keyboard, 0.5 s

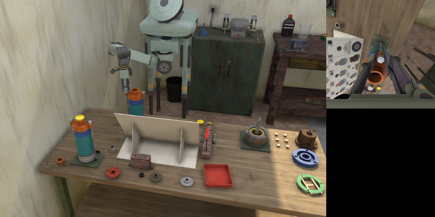R -236 856 1591, 0 100 0, -9 0 100, 26. Base. Camera 1142, 0 53 85, 100 0 0

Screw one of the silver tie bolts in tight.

> d2 s3 q56
